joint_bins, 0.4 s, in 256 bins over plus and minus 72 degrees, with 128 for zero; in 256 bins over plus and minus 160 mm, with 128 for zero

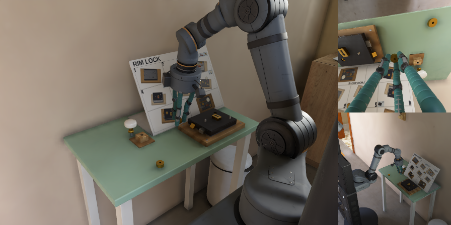R joints 62 -62 18 106 -16 55 -49, 515 -143 100, 16 -2 -99, -57 82 -11, 25. Torso joints 631. Base. Camera -94 402 558, 68 -56 -47, -63 -78 1

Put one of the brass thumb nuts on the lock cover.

137 135 134 120 131 131 46 29 128 128 128 128
